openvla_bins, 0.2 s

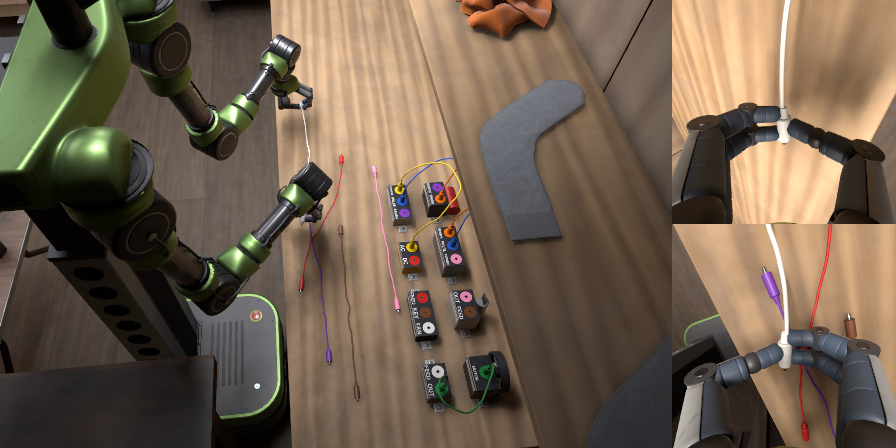R -90 -20 1514, 16 38 91, 98 5 -19, 3, tips 0 -9 124, 12 11 130, -12 12 131. L -108 -383 1762, 47 46 75, -88 29 37, 5, tips 0 11 126, 12 -11 130, -12 -10 130. Base. Camera 1284, 0 -57 -82

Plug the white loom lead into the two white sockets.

147 147 104 152 142 140 0 128 128 128 128 128 128 128 128 128 154 150 101 120 152 118 0 128 128 127 128 129 127 128 129 128 128 128 128
